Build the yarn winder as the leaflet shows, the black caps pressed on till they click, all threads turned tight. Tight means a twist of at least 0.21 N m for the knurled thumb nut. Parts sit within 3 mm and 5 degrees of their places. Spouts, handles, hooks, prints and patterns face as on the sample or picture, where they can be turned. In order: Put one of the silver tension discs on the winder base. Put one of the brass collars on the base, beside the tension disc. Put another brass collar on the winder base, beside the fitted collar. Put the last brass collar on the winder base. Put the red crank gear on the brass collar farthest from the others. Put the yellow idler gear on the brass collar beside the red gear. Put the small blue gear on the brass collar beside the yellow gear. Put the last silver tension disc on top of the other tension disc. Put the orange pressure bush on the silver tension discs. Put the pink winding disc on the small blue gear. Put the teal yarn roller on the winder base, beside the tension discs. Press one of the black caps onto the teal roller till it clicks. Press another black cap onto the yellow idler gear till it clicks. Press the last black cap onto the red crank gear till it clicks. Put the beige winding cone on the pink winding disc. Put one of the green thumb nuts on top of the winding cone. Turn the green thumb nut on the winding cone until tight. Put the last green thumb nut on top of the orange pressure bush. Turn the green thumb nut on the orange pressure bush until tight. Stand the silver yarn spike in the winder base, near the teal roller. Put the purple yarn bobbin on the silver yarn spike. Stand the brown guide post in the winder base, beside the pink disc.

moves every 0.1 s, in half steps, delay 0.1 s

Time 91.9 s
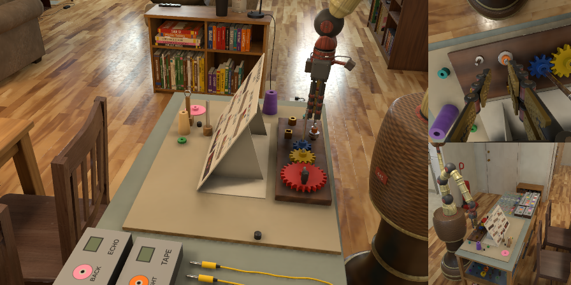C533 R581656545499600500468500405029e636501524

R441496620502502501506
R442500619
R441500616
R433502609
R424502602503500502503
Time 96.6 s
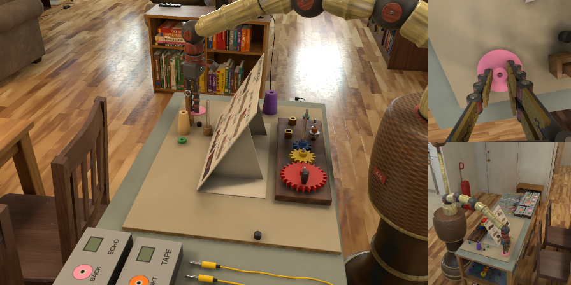C533 R484682598500600499468500405024e572573557

R520446497
R546426496
R577426491
R598430489500500500500
R611434487500500500500
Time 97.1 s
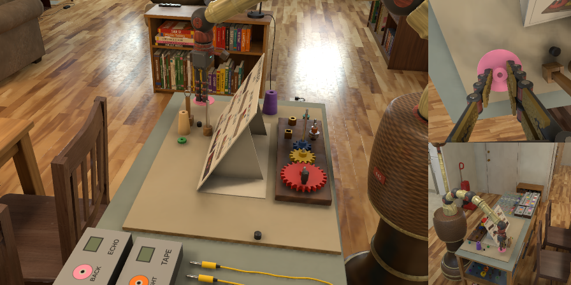C533 R494669597499600500468500405024e578556555

R621442486
R623444487
R624444485498500499500
R626446484
R626446480
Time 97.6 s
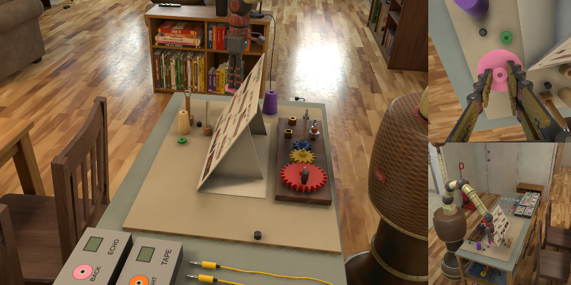C533 R528654594498600500468499405024e603523550

R625446474501500498500
R616448458
R609452438
R588458414
R566460392
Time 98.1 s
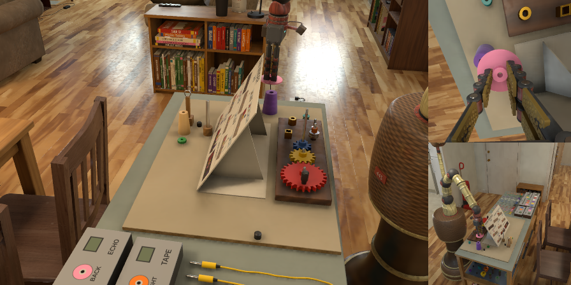C533 R554643584497600501468500405024e622508541

R544464378
R534466372498500496500
R530468370
R530470370
R529476369497500498500
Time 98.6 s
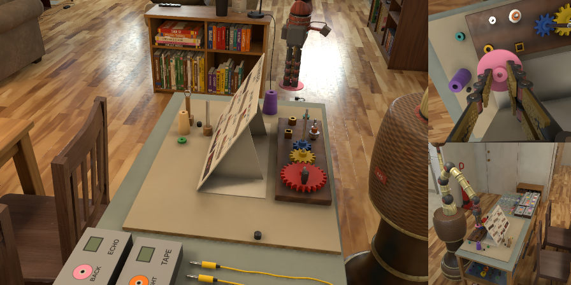C533 R566635550499600501468501405024e640497521

R527482368
R523494379
R519510398
R514516432
R505510466497500498500
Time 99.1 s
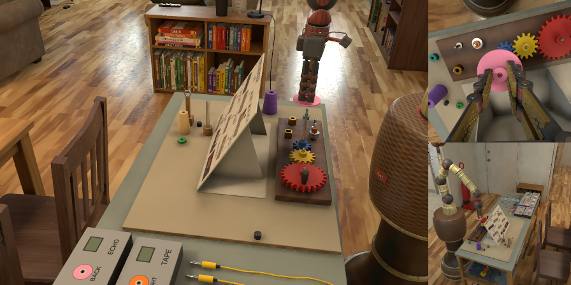C533 R571635524500600501468501405024e647494513

hold
R499498502
hold
Re488490500
hold
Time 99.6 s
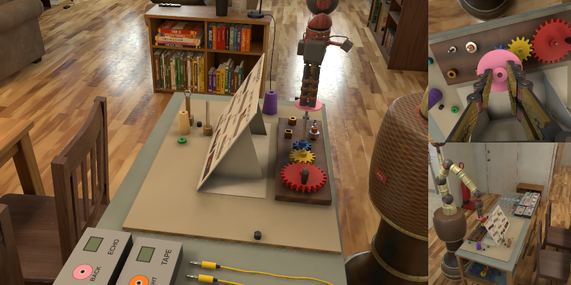C533 R572636521501600500468500405024e646494513

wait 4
R503498502
hold
hold
R502498501
R499508502
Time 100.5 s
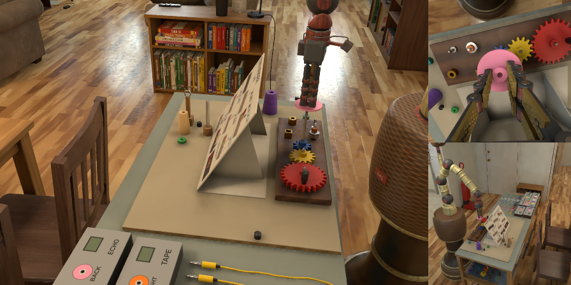C533 R572636522501600500468500405024e646494513

R499518502
R499534502
R500546500499500502500
R502564501
R502578501
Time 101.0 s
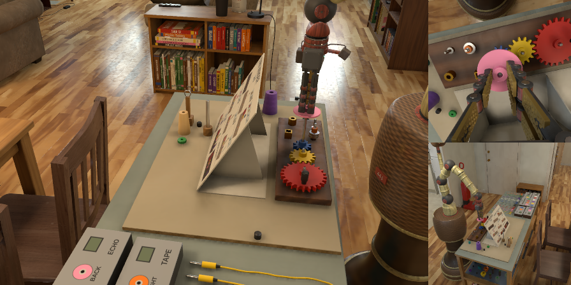C533 R571644522500600499468500405024e638498514

R502588501
R502586501
R502568501
R502544501500500500511
R502520501
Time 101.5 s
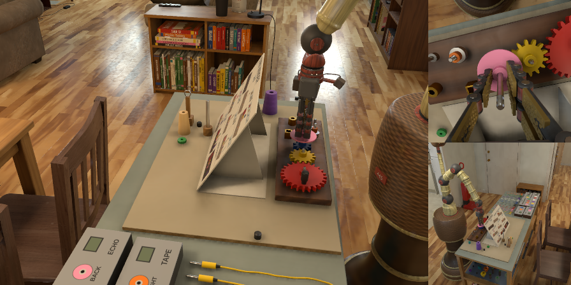C533 R571664522500600499468500405024e625505516

hold
hold
hold
hold
hold
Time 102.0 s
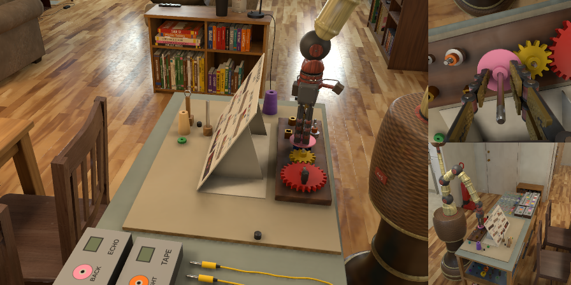C533 R571666522501600500468500405035e622507516

hold
R502470501
R502440501
R502400501
R503382502
R502384504500502500500
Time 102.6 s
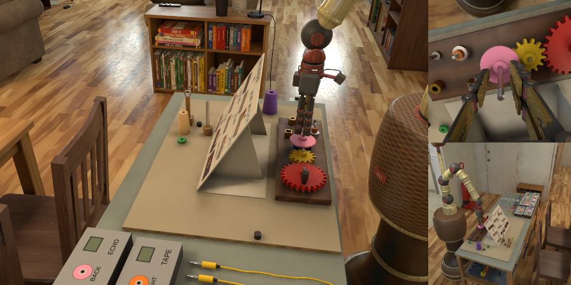C533 R571656522500600499468500405035e631501515

R505404512500506500500
R513436542500520500500
R523466577499536497503
R529508602499550497500
R530542614501560498504
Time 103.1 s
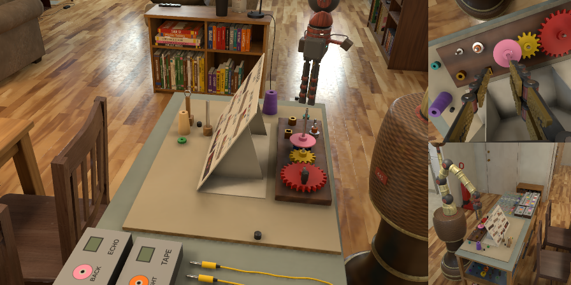C533 R573636529500600499456499410035e647494515

R531566615501564498500
R529574611503564499500
R528578608503564499500
R527580605503564499500
R528584604502562501500
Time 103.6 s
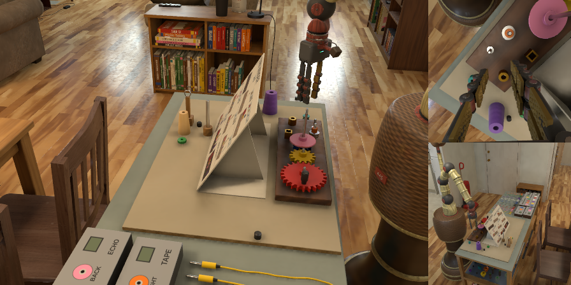C533 R580653560500600498413499451039e634502532

R527584598504560500500
R525578581504550500500
R518566561503538499500
R512542532502522501500
R505518512
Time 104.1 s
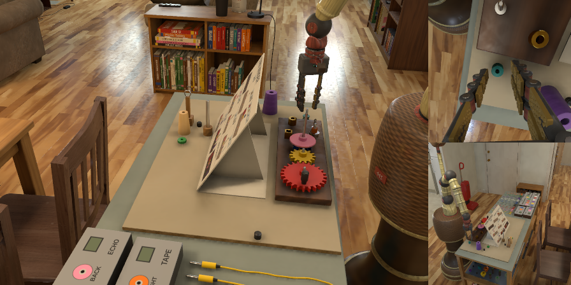C533 R585672581500600498400500492039e625513548

R502502501504502500500
R503498499
hold
hold
R503512499
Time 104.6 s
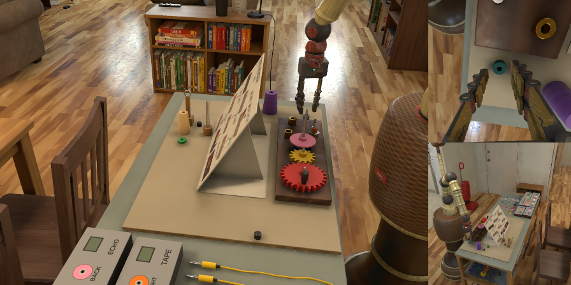C533 R586674581500600500400500494039e625514548

R504526498
R503536495
R502534497
R501526498499500502500
R503518499
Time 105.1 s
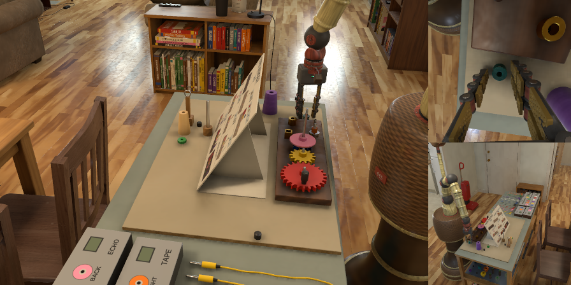C533 R586680581500600500400500494039e622518551

R503508499
hold
R503500499500500500481
hold
hold
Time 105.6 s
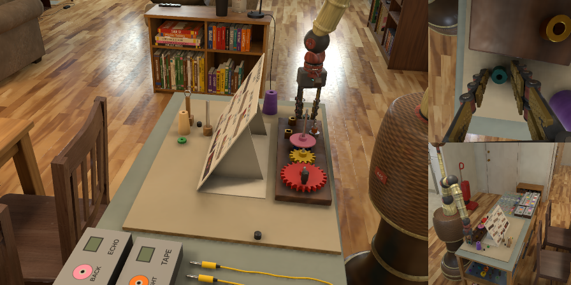C533 R586683581500600499400500494039e620520552

hold
hold
hold
R502500497
hold
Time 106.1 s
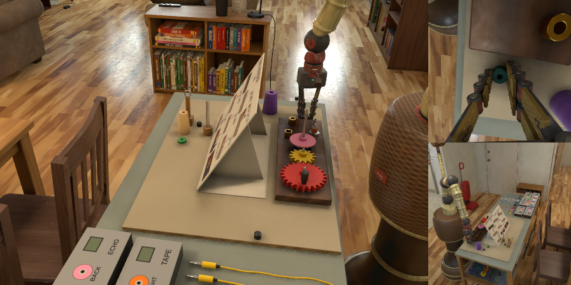C533 R586683582500600499400500494023e620520553

R502500497500500500495
hold
hold
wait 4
R502472492
R502444485
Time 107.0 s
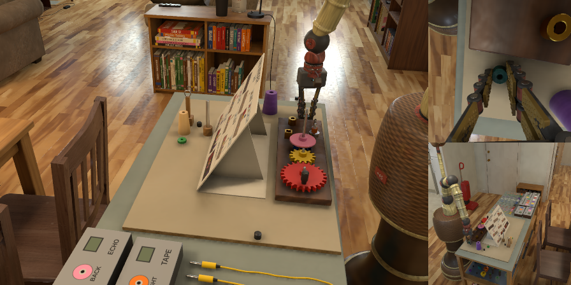C533 R586683581500600499400500494023e621519552

R503420463
R507418435
R506426413
R504442403
R505468406
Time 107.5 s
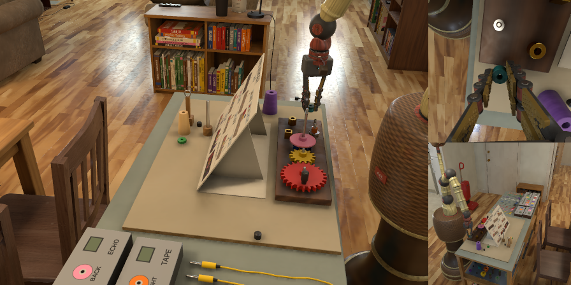C533 R586667570500600500400500494023e630507539

R505490418e505484464
R505502447e494494483
R503502479e491498495
R502500497
hold
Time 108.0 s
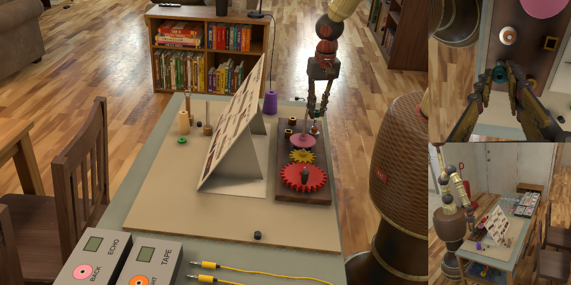C533 R587663553500600499400500494023e632503530

hold
hold
hold
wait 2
R502496497
hold
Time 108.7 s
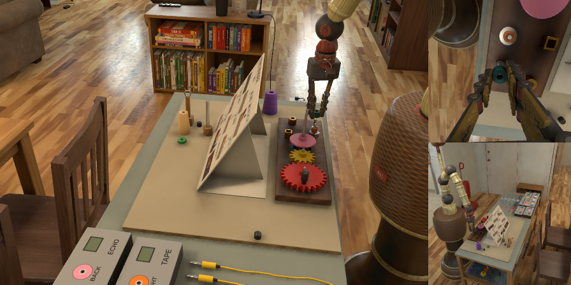C533 R587663553500600499400500494023e632503530

hold
hold
R503508499
R502520501
R502530501
R503534499
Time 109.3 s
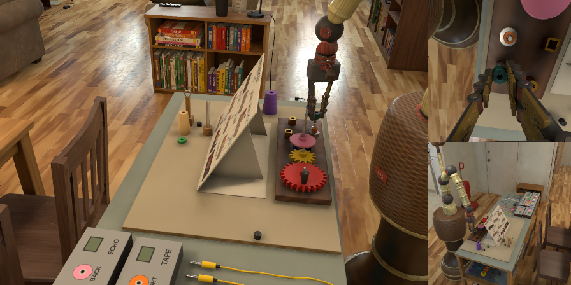C533 R587666553500600499400500494023e629505532

R503536499
R504532498502500501513
R503518499
hold
hold
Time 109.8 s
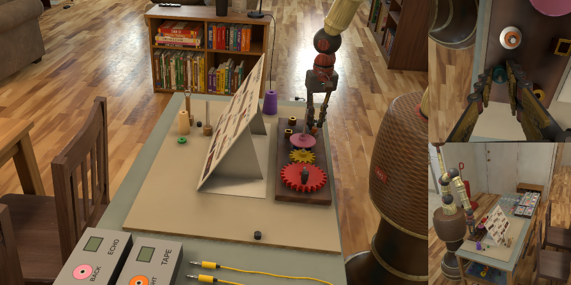C533 R587674553500600500400500494023e625509534

hold
hold
hold
hold
hold
